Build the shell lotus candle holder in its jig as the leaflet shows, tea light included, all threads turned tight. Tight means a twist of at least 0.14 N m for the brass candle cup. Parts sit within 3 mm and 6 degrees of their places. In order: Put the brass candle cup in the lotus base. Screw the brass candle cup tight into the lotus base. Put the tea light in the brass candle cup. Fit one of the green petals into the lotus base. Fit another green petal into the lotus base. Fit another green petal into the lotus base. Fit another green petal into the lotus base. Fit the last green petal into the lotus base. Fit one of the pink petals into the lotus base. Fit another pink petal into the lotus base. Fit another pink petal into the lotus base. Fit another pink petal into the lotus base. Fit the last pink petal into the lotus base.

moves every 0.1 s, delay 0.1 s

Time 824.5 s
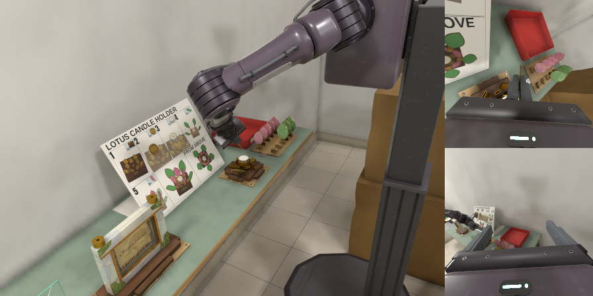C529 R608579631401512494496513599110e689524566 L495650529526562573575439525002e495560419

L462500474507515488500
L467503476507514489500
L480509481506510491500
L494517487503507494500
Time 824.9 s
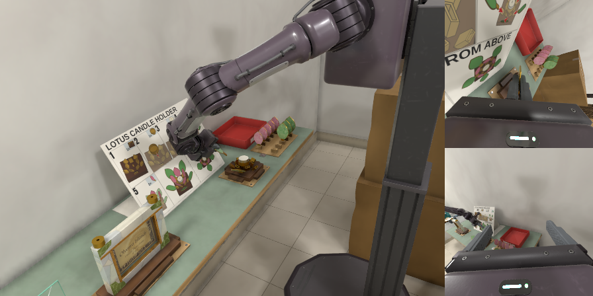C529 R608579631401512494496513599110e690524566 L483652521547551572569428507002e494561426

L504520494502504497500
L507517497
L506510498
hold
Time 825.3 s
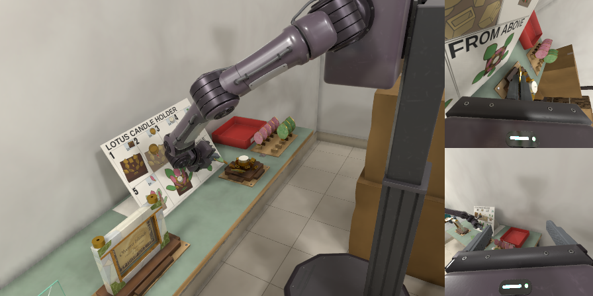C529 R609579631401512494496513599110e690524566 L485659519551549571567426503002e495566431

hold
hold
L501499500
L501500501500501500500
L502500501
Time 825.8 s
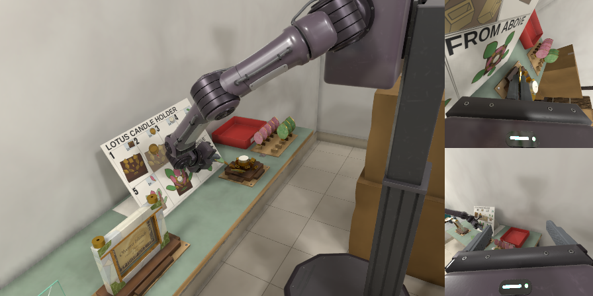C529 R609579631401512494496513599110e690524566 L485659520551549571567426503002e495566432

L502500500
L502501499
L503502498
L504503499
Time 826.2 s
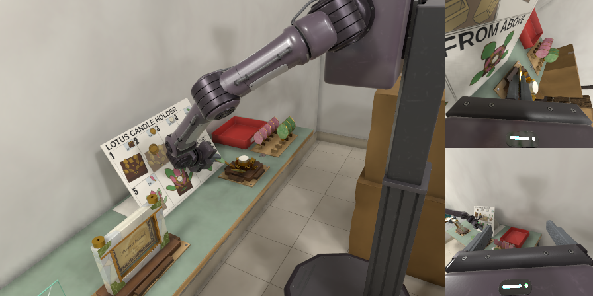C529 R608579631401512494496513599110e690524566 L486660520551549571567426503002e495567432

L504503499
L504503499
L504503499
L506504499
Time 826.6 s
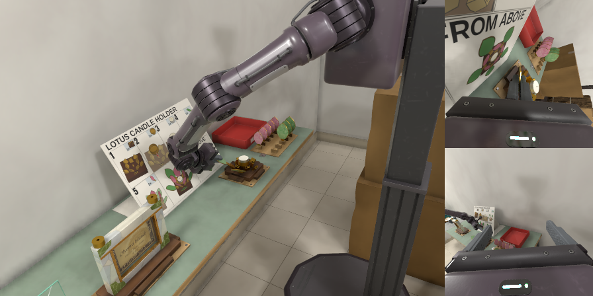C529 R609579631401512494496513599110e690524566 L488661520551548571567426503002e495568432

L500499499
hold
hold
hold
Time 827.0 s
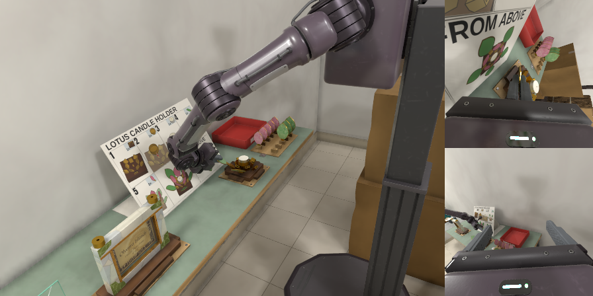C529 R608579631401512494496513599110e690524566 L487661520551549571567426503002e495567432

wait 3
L500499499
hold
L501499499
hold
L501500499
L501501499
hold
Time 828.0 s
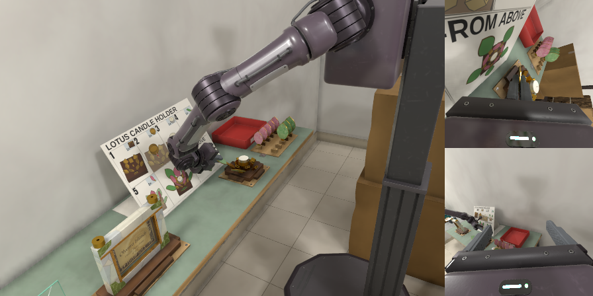C529 R609579631401512494496513599110e690524566 L488661520551549571567426503002e495567432

L501501499
hold
L502501499
L503502499
L504503499
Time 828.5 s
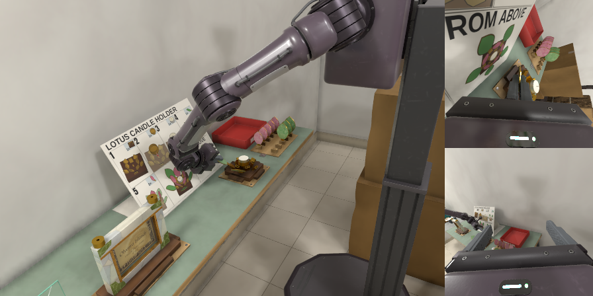C529 R609579631401512494496513599110e689524566 L488661520551549571567426503002e496568432

L504503499
L504503499
L504503499
L503502499
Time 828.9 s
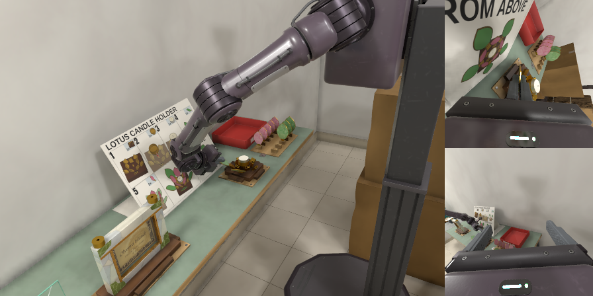C529 R609579631401512494496513599110e690524566 L490663520551549571567426503002e496569432

hold
hold
L500499499500500500500
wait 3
L500499499500500500528
hold
hold
